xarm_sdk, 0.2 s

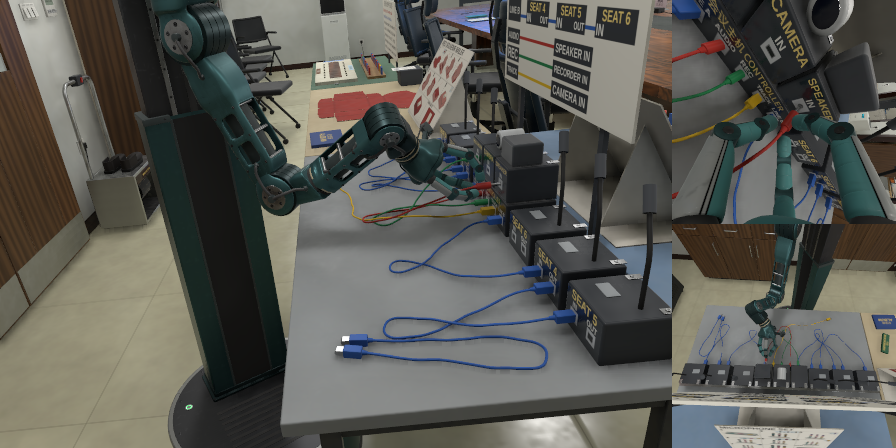R 390 412 106, 39 74 -55, 89 -16 42, 21, tips 0 -18 153, 17 10 153, -17 10 153. Base. Camera 1131 -271 508, -81 40 -43, 49 87 -10
arm.set_servo_cartesian([390.3, 411.6, 106.1, 142.4, -46.1, 108.9])
arm.set_gripper_position(122)
arm.move_thumb(0.0, -17.9, 152.8)
arm.move_index(17.0, 9.8, 152.6)
arm.move_middle(-16.7, 9.7, 153.0)
base.move(0.0, 0.0, 0.0)

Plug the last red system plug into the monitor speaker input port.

arm.set_gripper_position(64)
arm.move_thumb(0.0, -11.9, 152.8)
arm.move_index(12.0, 6.8, 152.6)
arm.move_middle(-11.7, 6.6, 153.0)
base.move(0.1, 0.0, 0.0)
